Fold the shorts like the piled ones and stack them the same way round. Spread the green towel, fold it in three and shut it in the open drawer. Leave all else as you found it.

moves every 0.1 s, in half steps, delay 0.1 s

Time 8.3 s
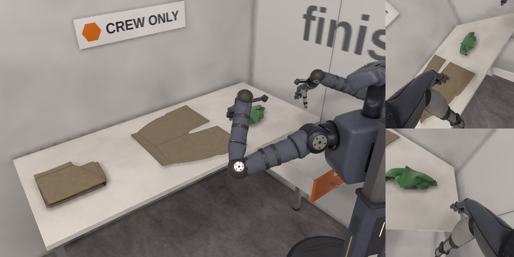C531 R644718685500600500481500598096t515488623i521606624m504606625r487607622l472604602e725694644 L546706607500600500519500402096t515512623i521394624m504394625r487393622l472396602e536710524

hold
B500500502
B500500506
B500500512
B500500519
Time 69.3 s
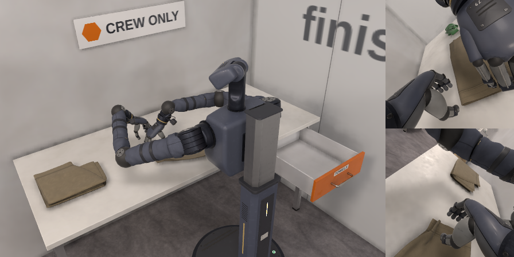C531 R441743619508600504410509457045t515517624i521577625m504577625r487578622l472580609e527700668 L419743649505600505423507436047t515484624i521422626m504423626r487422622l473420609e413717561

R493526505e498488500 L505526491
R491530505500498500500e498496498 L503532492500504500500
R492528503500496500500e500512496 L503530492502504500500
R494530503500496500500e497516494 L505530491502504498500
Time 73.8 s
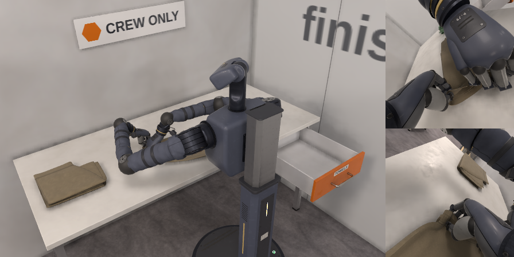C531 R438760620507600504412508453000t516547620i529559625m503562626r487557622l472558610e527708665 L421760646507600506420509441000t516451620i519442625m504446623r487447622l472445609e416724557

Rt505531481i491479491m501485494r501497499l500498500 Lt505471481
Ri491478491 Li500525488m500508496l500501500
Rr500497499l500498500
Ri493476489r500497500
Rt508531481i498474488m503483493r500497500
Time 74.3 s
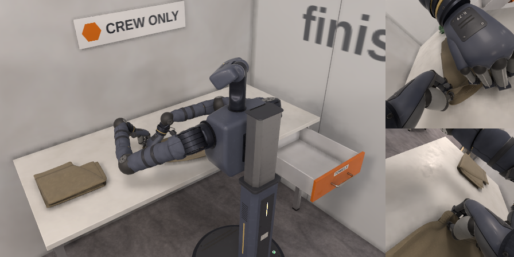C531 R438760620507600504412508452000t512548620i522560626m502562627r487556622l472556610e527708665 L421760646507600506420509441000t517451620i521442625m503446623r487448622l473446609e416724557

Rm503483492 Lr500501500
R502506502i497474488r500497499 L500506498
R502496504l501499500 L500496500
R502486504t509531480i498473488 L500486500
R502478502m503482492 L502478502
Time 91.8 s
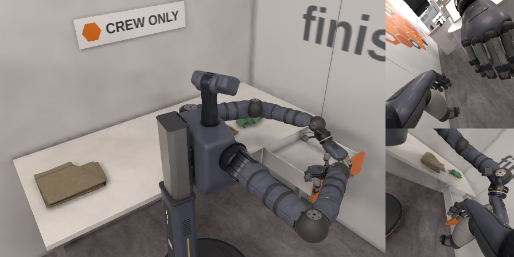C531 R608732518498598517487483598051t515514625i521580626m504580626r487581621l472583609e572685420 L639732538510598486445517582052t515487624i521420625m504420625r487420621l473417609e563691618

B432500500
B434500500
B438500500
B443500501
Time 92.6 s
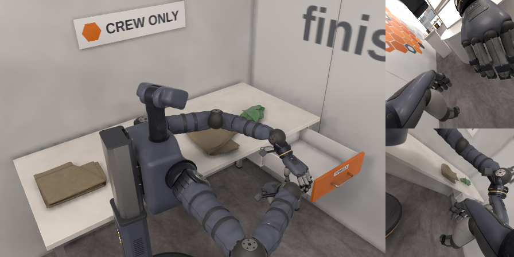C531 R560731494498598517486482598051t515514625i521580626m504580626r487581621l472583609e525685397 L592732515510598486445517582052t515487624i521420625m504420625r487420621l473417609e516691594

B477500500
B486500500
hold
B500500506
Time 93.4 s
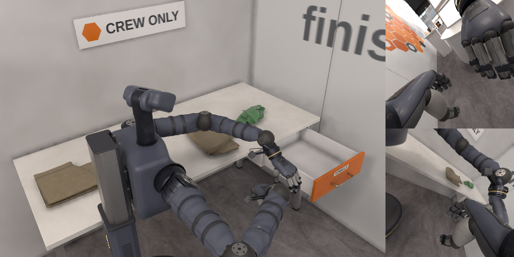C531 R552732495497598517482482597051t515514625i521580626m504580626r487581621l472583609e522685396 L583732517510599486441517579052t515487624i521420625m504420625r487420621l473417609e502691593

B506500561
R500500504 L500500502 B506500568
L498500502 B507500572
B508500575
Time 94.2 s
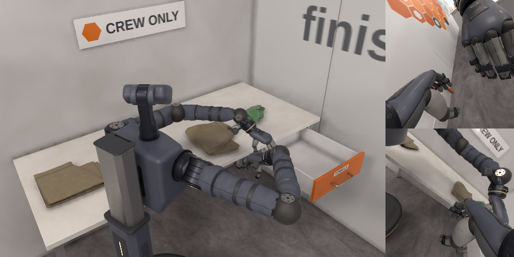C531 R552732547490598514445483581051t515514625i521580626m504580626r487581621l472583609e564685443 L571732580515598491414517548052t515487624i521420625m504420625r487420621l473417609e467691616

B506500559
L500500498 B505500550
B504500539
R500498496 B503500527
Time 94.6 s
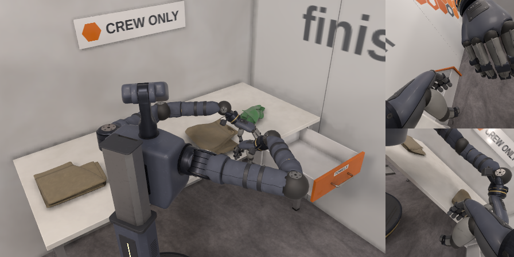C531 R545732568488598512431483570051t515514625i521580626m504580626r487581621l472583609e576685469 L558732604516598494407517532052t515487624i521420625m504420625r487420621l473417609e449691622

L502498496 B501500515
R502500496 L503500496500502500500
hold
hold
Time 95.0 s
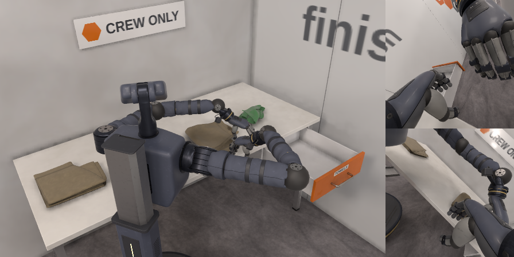C531 R542731574487598512427483566051t515514625i521580626m504580626r487581621l472583609e578685477 L553732611517598495405518527052t515487624i521420625m504420625r487420621l473417609e444691622

hold
hold
R488502516500514500500 L478502517500494500500
R478506531500526500500t500499500m500501500 L458504535500490500500i500499500r500499500
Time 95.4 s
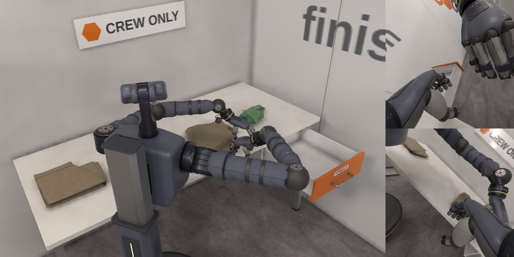C531 R542732574487598512427483566051t515514625i521580626m504580626r487581621l472583609e578685476 L553732610517598495405517528052t515487624i521420625m504420625r487420621l473417609e444691622

R471506540500530500500 L449504544500488500500
R471504542500530500500 L449506543500488500500
R473504540500532500500 L451506540500488500500e449492524
R474504537500532500500i500501500r500501500l501501500 L452506540500488500500m500499500l500499500
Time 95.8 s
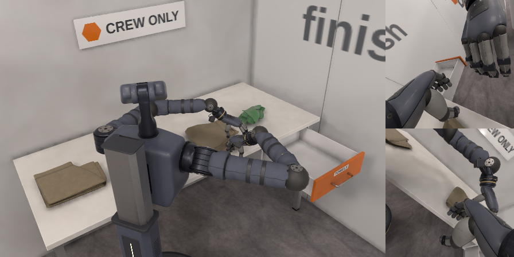C531 R537733582490599514443483580052t515513625i521580626m504581626r487581621l472583609e580689481 L543733619517598497403518519053t515487624i521419625m504420625r487419621l473417609e433691628

R472504538502530500500 L453504542500488500500
R472504538502530500500 L451506542500488500500
R473506540500532500500 L449506543500488500500
R473506540500532498500t500499500m500501500 L451506542498488502500t500501500
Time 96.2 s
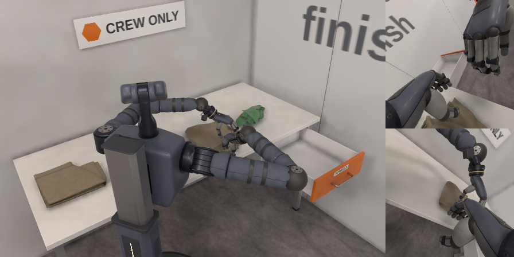C531 R532734590493598516463483591053t515513625i521581626m504581626r487581621l473584609e582697490 L533734628518598499402518510053t515487624i521419625m504419625r487419621l473416609e421691632

R475506539500532498500 L451504542498490502500e453494510
R475504539500532500500 L452504540500490500500
R474504537502532500500 L453504542500488500500
R472506538502532500500i500501500r500501500l500501500 L452506540500488500500i500499500m500499500r500499500l500499500
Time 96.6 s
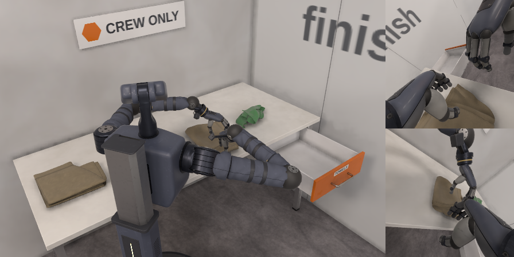C531 R527735598497599517483483597054t515512625i521581626m504582626r487581621l473584609e582708506 L523735636517598499402517503054t515488624i521419625m504419625r487419621l473416609e411690635

R473506540500530500500 L451506540500488500500
R473504540500530500500 L451506542500488500500
R474506537500532498500 L451506542500488500500e458496501
R474506537500532498500t500499500 L452506540500488500500t500501500
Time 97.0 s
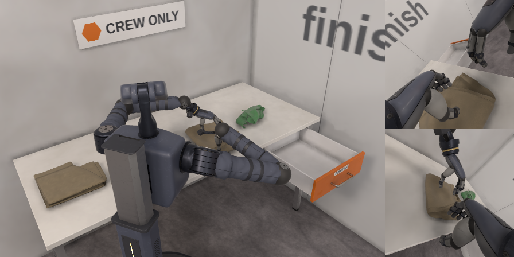C531 R521737608501598517509483598054t515512625i521582626m504582626r487582621l473585609e577718525 L512737647518598501402518492055t515488624i521419625m504418625r487418621l473415609e400691636

R473504540500530500500 L452504540500488502500
R473506540500530500500 L453504542500488502500
R473506540500530498500e453510576 L451504542500488500500
R473504540500530498500i500501500m500501500r500501500e450504573 L451506540500488500500i500499500m500499500r500499500
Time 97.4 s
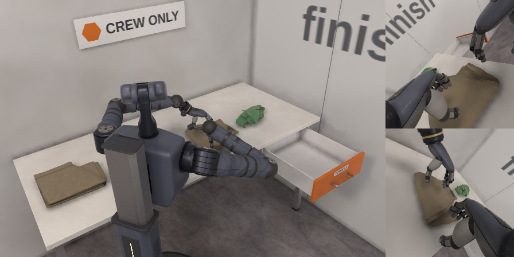C531 R515738616505599516532483593055t515512625i521582626m504582626r487582621l473585609e567724543 L501738656517598503403517483055t515488624i521419625m504418625r487418621l473415609e391691635

R473504540500530500500 L451506540500488500500
R472506538500532500500 L452506540500488500500
R474506537500532500500 L453506542500488500500
R473506540500530500500l500501500e450486556 L453504542500488500500t500501500l500499500
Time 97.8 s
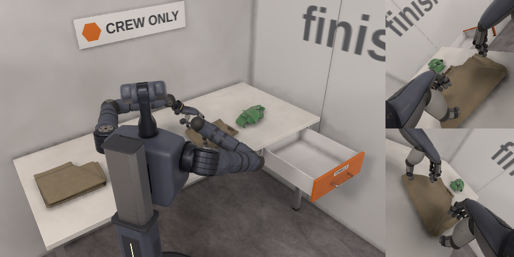C531 R509739625509599514553483583056t515512625i521583626m504582626r487583621l473585609e556725557 L490739665517598504405518474056t515488624i521418625m504417625r487417621l473415609e383692634

R471506540500530500500e471440562 L451504542500488500500
R474504535500528498500e481416561 L454504538500490500500
R489500522500518498500e490442535 L473504523500494500500
hold
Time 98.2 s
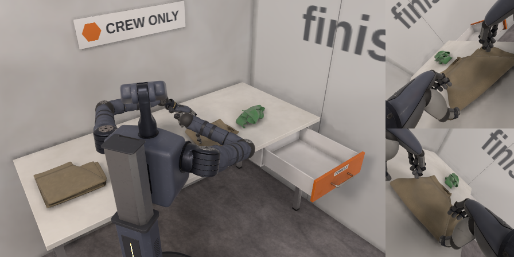C531 R504740633513598512571483569056t515511625i521583626m504582626r487583621l473586609e548715571 L480740674517598506408518466057t515489624i521418625m504417625r487417621l473414609e376693633

hold
R502500498 L502498498
R500502500 L500502500
R500514504 L504514503500498502500
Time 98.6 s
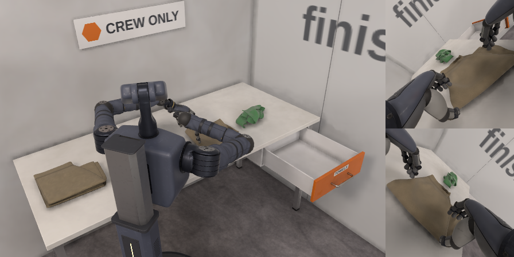C531 R503740634513598511573483567056t515511625i521583626m504582626r487583621l473586609e547713572 L479740675517598506408518466057t515489624i521418625m504417625r487417621l473414609e376693632

R505526505 L509526507e515502504
R509532505500502502500 L513532506
R506532503 L511530507
R504532503 L508532503500498500500
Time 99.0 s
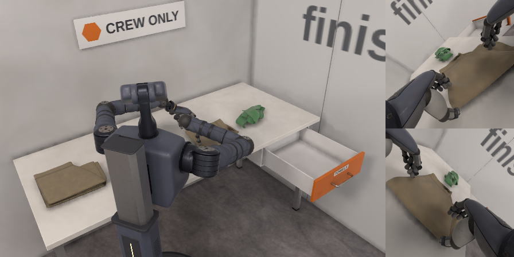C531 R504745635513599511573483566056t515511625i521583626m504582626r487583621l473586609e547715571 L480745676516599506408517465057t515489624i521418625m504417625r487417621l473414609e378694633

R504532503 L504532503500498502500
R502532502498502502500 L504532502
R502532500e499508494 L504532502
R502534500 L504534500
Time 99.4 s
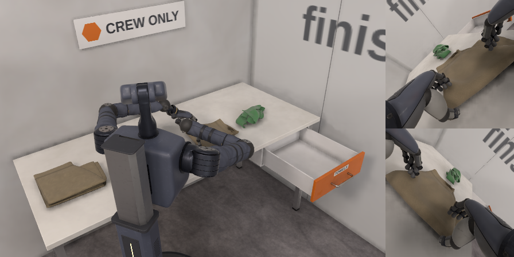C531 R505752636512599511574484566056t515511625i521583626m504582626r487583621l473586609e547719569 L482752677515599506408516464057t515489624i521418625m504417625r487417621l473414609e381697633

R502532500 L502532500
R500524500 L500524500
R500514500 L500514500
R500508498 L500510498
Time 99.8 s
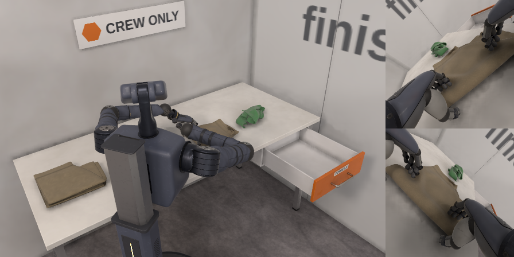C531 R505759636512599510574484566056t515511625i521583626m504582626r487583621l473586609e547721568 L482759677515599506408516464057t515489624i521418625m504417625r487417621l473414609e382700633

R500508498 L500508500
R500510500t500499500m500501500 L500508500
R500512502 L500512500498500500500
Rt500497500
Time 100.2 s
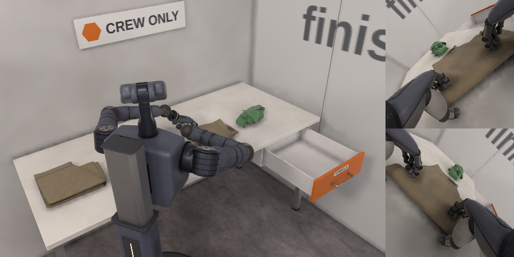C531 R505760636511599511574484566055t515512625i521583626m504583625r487583621l473586609e547721568 L482760677515599506408516464057t514489624i521418625m504417625r487417621l473414609e382701633

hold
Lt501501501
Rt501496500 Lt502501501i500499500
Rt501498500r500497500l500497500 Lt501500500i500500501r500503500l500503500
Rt501505500i500497500m500498500r500495500l500494500 Lt501494500i500503500m500501500r500506500l500507500
Rt501512499i500494499m500496499r500495500 L498510500t501487499i500507500m500503500
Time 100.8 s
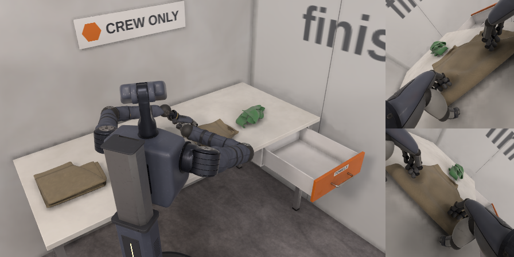C531 R505760636511599511574485566056t515512624i521583626m504583625r487583621l473585609e547722568 L482760677515599506408516464057t514489624i521417625m504417625r487417621l473415609e383701633

Rt502519497i500490499m500494499l500497500 Lt502479498i500510499m500505500
R502510502i500492499m500494499r500497500l500497500 L502510502t501483497i500509499m500506499r500504500l500503500
Rt500493501i500501501m500498501r500501500l500501500 Lt500508501i500499500m500501500r500499500l500498500
R500504498502500498500i500501501m500497501r500499500l500499500 Lt499514502i500498501m500502501r501500500l500499500
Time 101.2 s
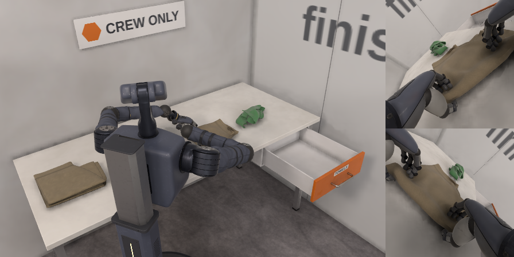C531 R505761636511599510574485566034t516528622i521576625m504579624r487577621l473579609e547722568 L482761677515599506408516464033t516471623i521425625m504422625r487423621l472422609e382701633

R498504498t499486502 L496504498502498498500t499514502l500499500
R498508500500500498500t499495501i500497500m500495500r500497500l500497500 Lt499505501i500502500m500504500r500503500l500503500
R498508500500500498500t499502500m500499499r500494500l500495500 L498510500500500498500t500497500m500501500r500506500l500506500
R498508498502500496500t500512498i500492499m500497499l500495500 L496510500500500498500t501488498i500506499m500502499
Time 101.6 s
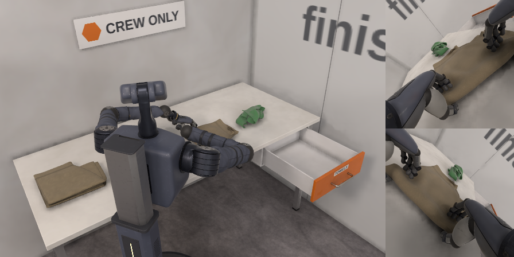C531 R505760636513598512574482565041t515521624i521576626m504577626r487576621l473578609e547722568 L482760677516598507409518463042t515480624i521424626m504424626r488423621l472421609e382701633

Rt502524494i499487497m500494498r500496500l500496500 L496510500502500496500t502478495i500511498m500505499l500504500
R502508502502500496500t503534488i499481495m500490498 Lt502475493i500513497m500507498r500503500
R502504500t504530487i499481494m500488497r500497500l500497500 L500504500502500496500t503469487i499519495m500511497r500504500l500503500
R500504496502500498500t502518492r500495500l500495500 L500504500502500496500i499518495m500510498r500505500l500504500
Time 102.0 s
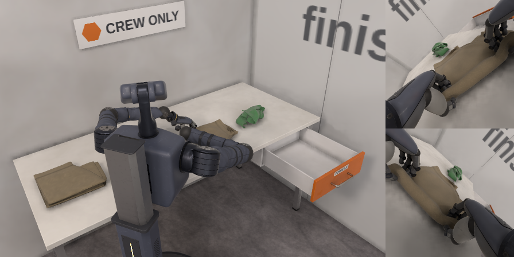C531 R505761636515598514573480565013t517542619i521567624m504572624r487571621l472573609e546722568 L482761677519598508409520464018t517463621i521432624m504428624r488429621l472427609e380702632

R500504498503500496500t501510497i500485497m500493499r500494500l500495500 L498504500502500496500t501485494i500515496r500505500l500505500
R500504498503500496500t500509497m500493499l500496500 L498504500502500496500t501491496r500505500l500505500
R500506498503500496500r500496500l500497500 L498504500502500496500t500492497i500513497m501505499r500505500l500505500
R500506498503500496500i499485496m500493499r500495500l500496500 L498506500502500496500t500491497i499514497
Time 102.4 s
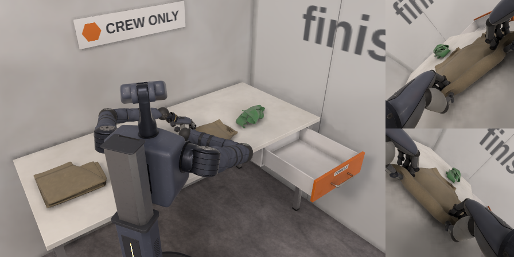C531 R505760636518597516573476564005t518546619i521566625m504567624r487566622l472567609e546722568 L482760677523597509410524464004t518453618i521435624m504434624r488434622l472432609e379703632

R500506498503500496500 L496506500501500494500i499514496m500505499r500503500l500503500
R500506498503500494500t500513495i499483495m500492498l500497500 L496506500503500494500t501486494i499516495m500507499r500503500
R498506498503500494500t501519491i500480493m501490497r500496499 L496506500503500492500t501482492i500518494m500508498r500503500l500502500
R500506498505500493500t502523488i500477492m501489496l500498500 L496506500503500492500t502478488i500521492m500510497r500503500
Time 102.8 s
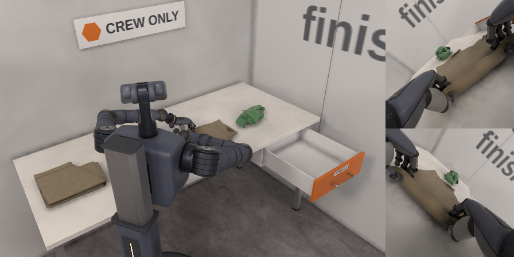C531 R505760636522595520571470563005t518546619i520565625m504565625r487563622l472563609e546722568 L482760677527596511411530465003t518454619i520436625m504436624r488437622l472437609e377704631

R500506498503500496500t502525485i500475490m501488495r501496499 L498506500t503475485i499524491m501511496r500504499l500502500
Rt502526484i499474489r501496499l500498500 L500506500500500498500t502476486
Rt501525485i497475490m500488495 Lt502477487l500502500
R500506500t500523487i495476491r500496499 Lt502478487i501523491m500510496r500503500
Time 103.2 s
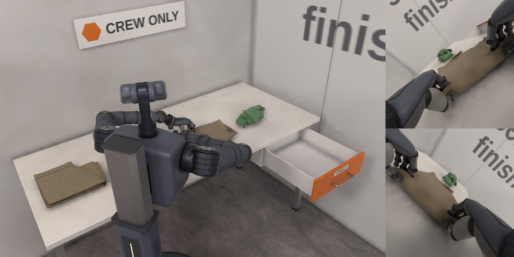C531 R505760636525594523570466562002t520547619i525565626m504565625r487562622l472561609e545723569 L482760677532594512413534465001t518453619i519436625m504437625r488440622l472439609e376706630

Rt500522488i497476491m500489496 L496506502t502480489i501522492l501502500
Rt502524486i501474490m501488496r500496499l500499500 L498506500t502477487i501524491m500511496
Rt502526484i500473489m501487495 Lt502474484i500526490
Lt502473483i499527489m501512495r500503499
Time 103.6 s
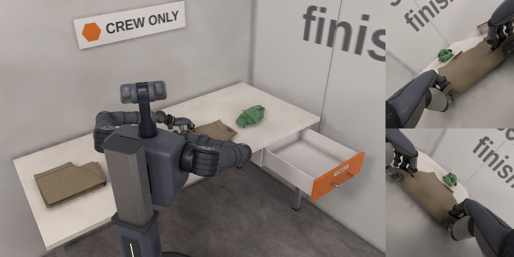C531 R505760636525594523570466563002t519547619i521565626m504564625r487561622l472560609e545723569 L482760677532594512413535465001t518453620i520436626m504437625r487441622l473441609e376706630

Rt502527484i498472489r500496499 Lt501473483i496526489m501512495l500501500
Lt499472482m501512495
Rt501527483l500499500 L500506500t498471482r500502500
Rt499529482m501486494r501496499
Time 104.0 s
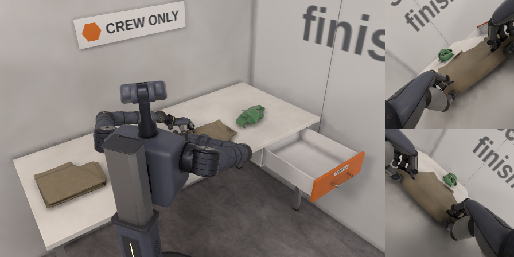C531 R505760636525594523570466562002t522547620i528564626m504564625r487560622l472559609e545723568 L482760677532594513413535465000t524453620i531437626m504439625r487443622l473442609e376706630

L498506500
hold
Lm500512495l500501500
hold
R498498502 L500500498t498470482
R498486502e503486508 L500486500r500501499
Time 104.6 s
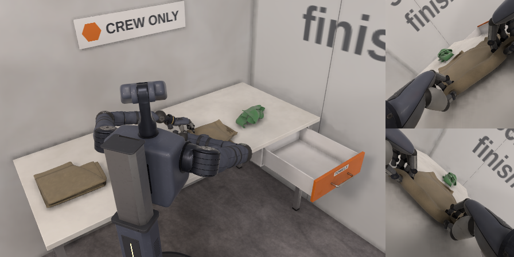C531 R505760636526594523570466562002t523547620i530563626m505564625r488559622l472558609e545723568 L482760677532594513413535465000t524453620i531437626m504440625r487444622l473443609e376706630

R500474502m500486494l501499500 L502476502i489526489r500502499e498480504
R502468502t499529482 L502468502t497470481
R504466502m500485494r500497500 L504466500i492529488m500511495l500501500
R502466500 L504466500i501531487
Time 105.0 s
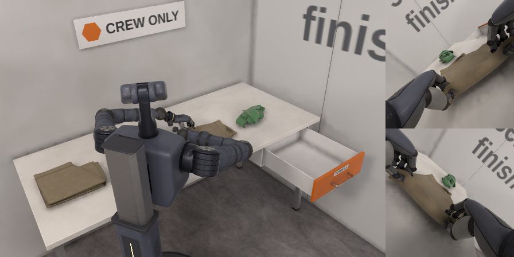C531 R505755636525594522570466563002t523547620i530563626m505564626r488558622l473558609e546720570 L482755677532594512413534465000t522450619i517434626m504443624r487445621l473443609e375703631

R502468500 L504466502
R504468502t499530482 L504468502
R504466502r500498499 L502468500
R502468502 L502466500
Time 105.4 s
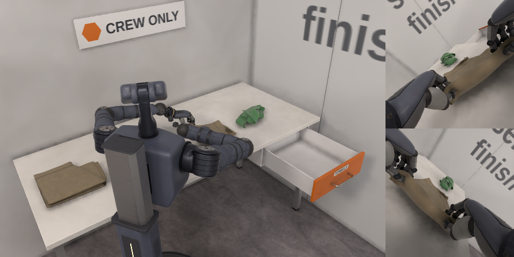C531 R506748636525594522570466563001t523547620i530563626m505563626r487557623l473557609e547717571 L483748678532594512413534465000t524450619i522435626m503444624r487445621l473444609e375700631

R502468502l500499500 L502466502r500501500
R502468502m500485493e503476508 L502468502
R504468500e503466510 L504468502
R504468500e507464507 L504468500
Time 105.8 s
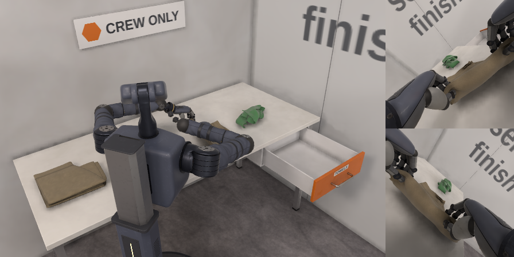C531 R507741637525594522570466563001t523547620i530563626m505563626r487556622l473557609e547713572 L484741678532594512413534465000t524450619i522435626m503444624r487446621l473444609e375697632

R502476500e503468508 L502476500
R500488500 L500488500
hold
hold
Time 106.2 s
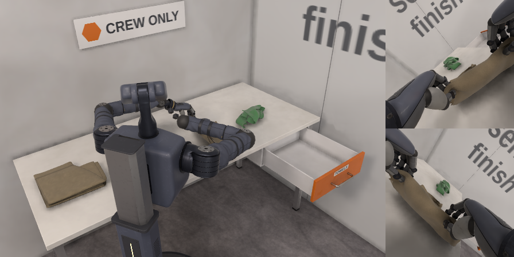C531 R507737637525594522570466563001t523547620i530563626m504563626r487556622l473556609e549707573 L484737678532594512413534465000t524450619i522435626m503444624r487446621l473444609e375695632

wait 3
L498498500
hold
L498498498
hold
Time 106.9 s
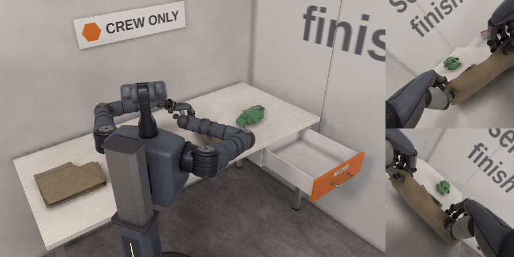C531 R507737637525594522570466563001t523547620i530563626m504563626r487556622l473556609e549707573 L484737678532594512413534465000t524450619i522435626m503444624r487446621l473444609e375695632

hold
R500480500e502478504 L500480500500500502500
R502460502498500502500e505456507 L502460502
R502452502e505450507 L504450500498500502500
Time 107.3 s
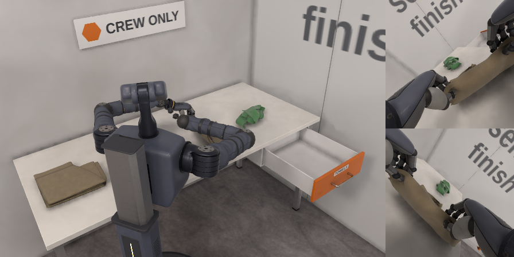C531 R507735637525594522570466563001t523547620i530563626m504563626r487556622l473556609e549705573 L484735678531594512412533465000t524450619i522435626m503444624r487446621l473444609e375694632

R504452500496500502500e506458503 L504452500498500504500
R504452500496500502500e502458504 L504452502498500504500
R504454502498500504500e504456502 L504454502498500504500
R502454502498500504500e506460499 L502454500498500504500
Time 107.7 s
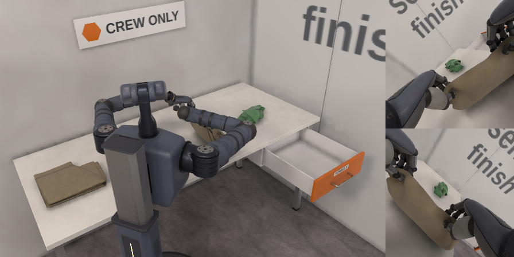C531 R508725637523595520571469563001t523547620i530563626m504563626r487556622l473556609e550695574 L485725679529595511412531465000t524450619i522435626m503445624r487446621l473444609e377689633

R502452500496500502500e500462502 L502452500498500504500
R502452500496500502500e500462500 L502452502498500504500e508488501
R502454502e502456498 L504454502e510472501
R502454502498500502500i490473488e502448496 L502454502498500504500
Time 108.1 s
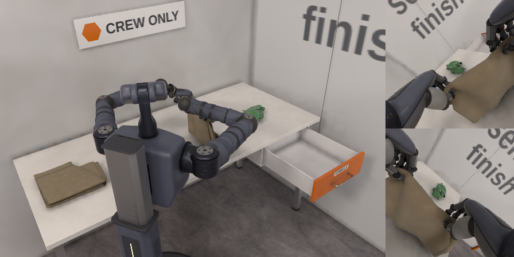C531 R508715637521596518572472564002t523547620i530563626m504563626r487556622l473556609e551687575 L485715679526596510411528465000t524450619i522435626m503445624r487446621l473444609e379685633

R502454500496500502500e501446494 L502452500498500504500
R502452500497500504500i493471488e499444492 L502452500498500504500
R502454500i501469487r500499500e501442488 L502454500498500504500
R504454502498500502500t501529482e499446488 L502452502
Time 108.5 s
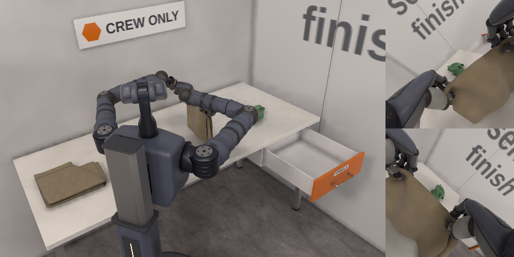C531 R509705638519597516573475564000t521548620i517565626m504560625r487555622l473556609e551675573 L486705679523597509410525464000t524450619i522435626m503445624r487446621l473444609e382678633

R504452502496500502500e496446486 L504452500498500502500
R502452500497500504500e496446484 L504452500498500504500
R502456500t500529481r500499500e496452484 L502456500498500504500
R502472500498500502500e497470490 L502472500
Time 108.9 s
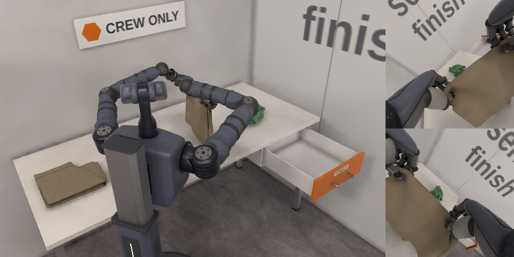C531 R509695638516598514573478565000t521548620i519565627m504560625r487555622l473556609e550663570 L486695679520598508409522464000t524450619i522435626m503445624r487446621l473444609e385673633

hold
hold
R500500500
hold
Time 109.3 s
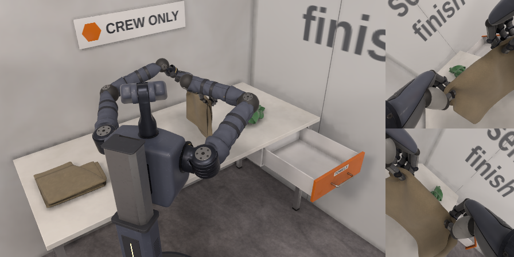C531 R509692638515598513573480565000t521548620i519565627m504560625r487554622l473556609e550659569 L486692679520598508409521464000t524450619i522435626m503445624r487446621l473444609e387671633

hold
hold
hold
hold
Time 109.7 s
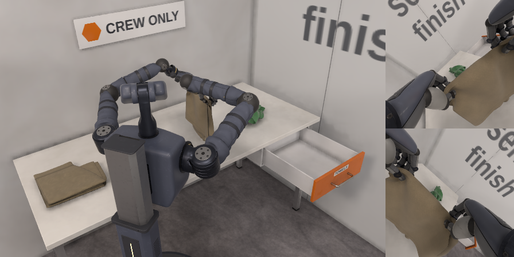C531 R509692638515598514573480565000t521548620i519565627m504560625r487554622l473556609e550659569 L486692679520598508409521464000t524450619i522435626m503445624r487446621l473444609e387671633

hold
hold
hold
hold
